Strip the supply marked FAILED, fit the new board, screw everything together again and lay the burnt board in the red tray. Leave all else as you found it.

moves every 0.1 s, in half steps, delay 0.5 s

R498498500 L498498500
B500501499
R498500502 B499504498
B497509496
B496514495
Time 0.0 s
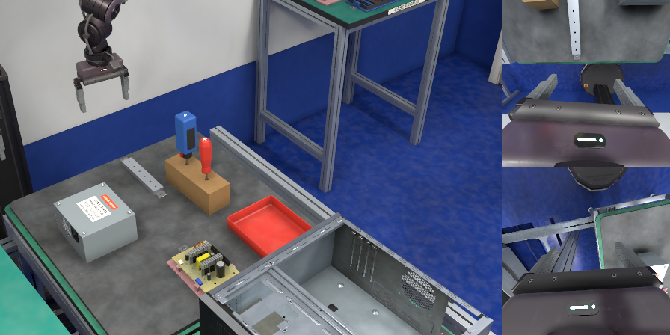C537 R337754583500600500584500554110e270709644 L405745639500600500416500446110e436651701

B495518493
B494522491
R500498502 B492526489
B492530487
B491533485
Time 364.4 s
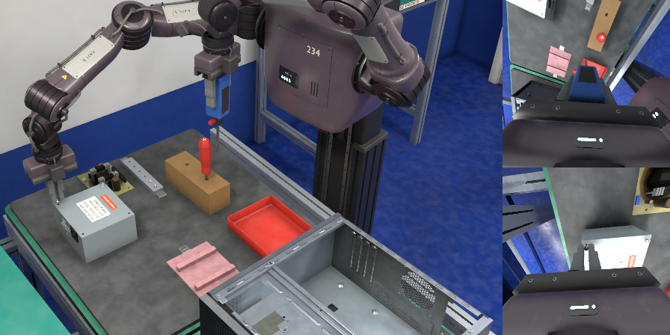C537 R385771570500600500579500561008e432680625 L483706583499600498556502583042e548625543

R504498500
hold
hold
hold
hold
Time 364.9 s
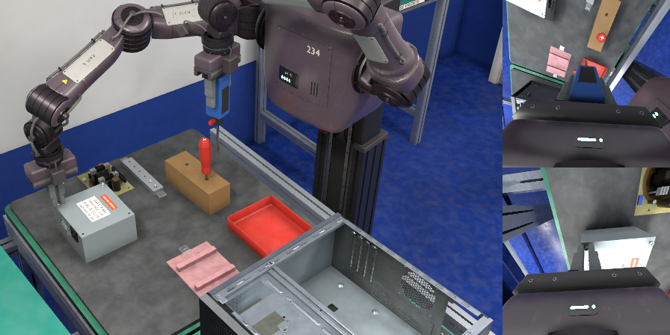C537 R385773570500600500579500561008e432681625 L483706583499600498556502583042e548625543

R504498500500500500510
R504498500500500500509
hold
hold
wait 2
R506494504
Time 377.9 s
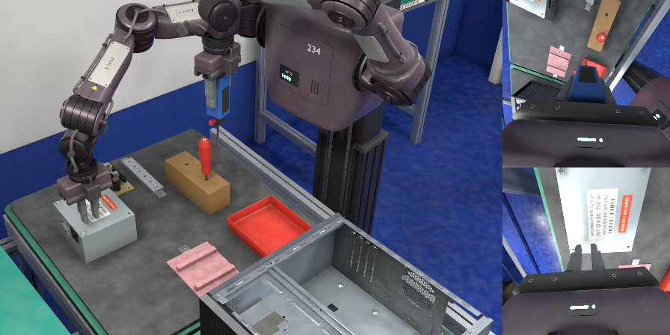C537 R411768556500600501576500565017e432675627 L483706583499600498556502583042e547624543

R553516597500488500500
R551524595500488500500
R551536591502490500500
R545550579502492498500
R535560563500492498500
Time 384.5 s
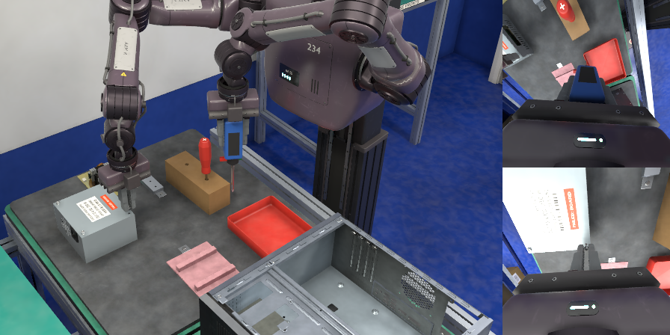C537 R430769563500600500579500562008e430672632 L492729574500600500599500514042e550628534

hold
hold
R502500502
hold
R502502502
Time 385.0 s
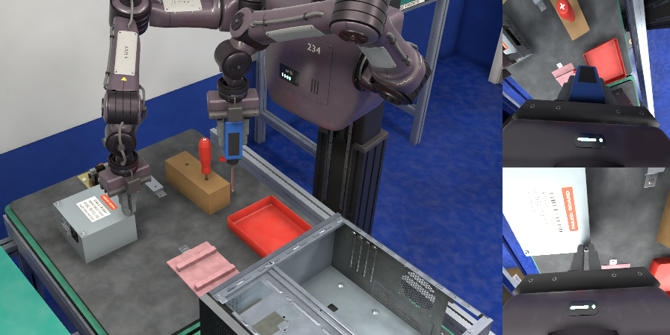C537 R430772563499600500579501561008e430674631 L492729574500600500599500514042e550628534

hold
R502500500
hold
hold
hold
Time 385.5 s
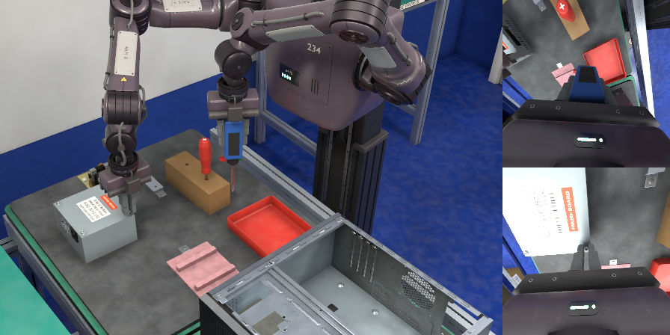C537 R430773563500600500579500561008e430674631 L492729574500600500599500514042e550628534

R502500500500500500510 L502472500
R502500500500500500509 L502444500
L502420500
L504412500e540470519
L504422502e534472521
L504442502e522482516
L504468500e510492508
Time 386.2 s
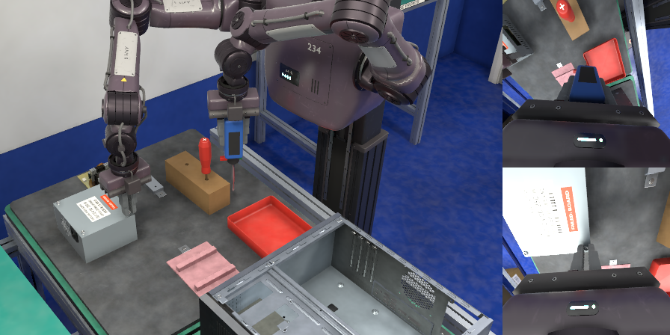C537 R430773563500600500579500561008e430674631 L492725574500600500599500514042e553626535

R502496500 Le500498502
R502484500 L502498500
R504474500
R504480502
hold
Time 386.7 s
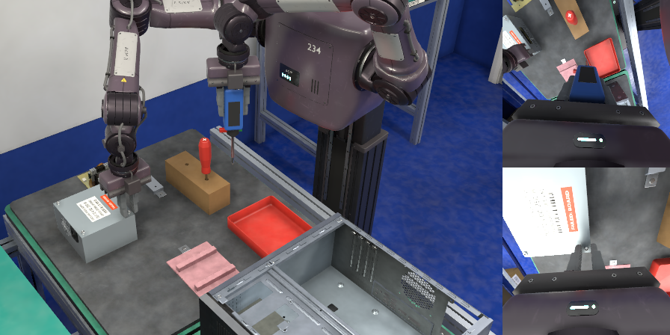C537 R430773563500600500579500561017e430675631 L492706574500600500599500514042e560620539

L504496500
hold
hold
hold
hold
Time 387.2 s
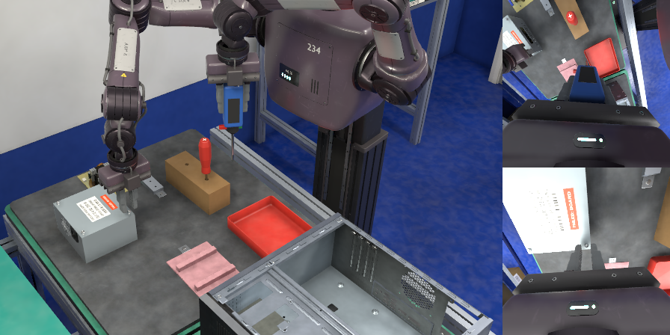C537 R430769563500600500579500561017e430673632 L492706574500600500599500514042e560620538

B500500498
B501498490
B501496479
B501494467
B502492457
B503490448
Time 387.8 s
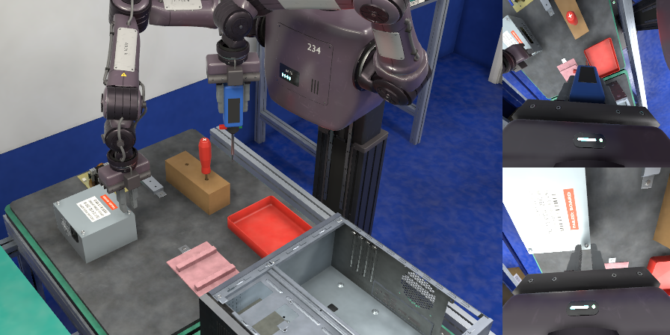C537 R430770563500600500579500561017e430673632 L492706574500600500599500514042e560620538

B503488441
B502487434
B502487429
B503486425
B503485423
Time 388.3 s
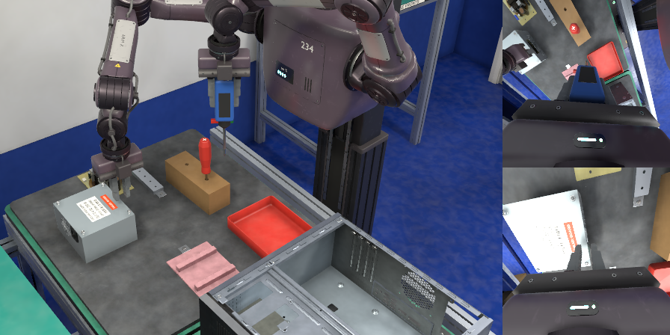C537 R421769579499600500586500551017e429673650 L484706583500600500600500502042e545620540

B503485422
B503486424
B503486427
B503487432
B502488438
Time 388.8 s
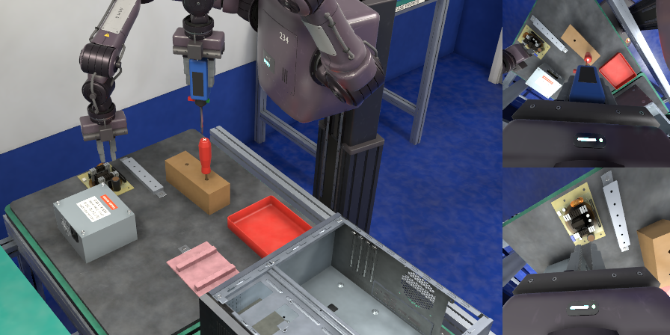C537 R408769621500600500596500527017e435673688 L470706608500600500597500476042e517620551

B502490445
B502491453
B502493463
B501495473
R502498496 B501497484
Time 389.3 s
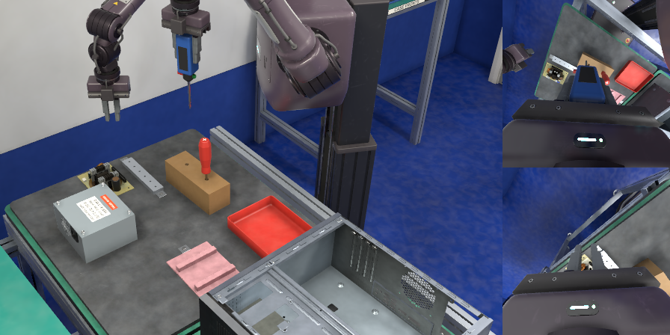C537 R406770666500600500600500499017e450673723 L462706637500600500587500450042e492620568

hold
hold
L488502480500494500500 B500500500
L473506462500486500500
L457512443500480500500
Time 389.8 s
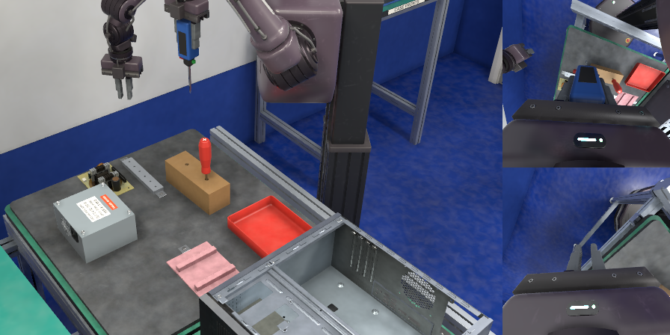C537 R410770690500600500599500484017e461673737 L461706653500600500578500438042e482620579

L447520431500476500500
L441524421500472500500
L439524419500472502500e495516460
L439524421500472502500e497514464
L441524423500472500500e492518468
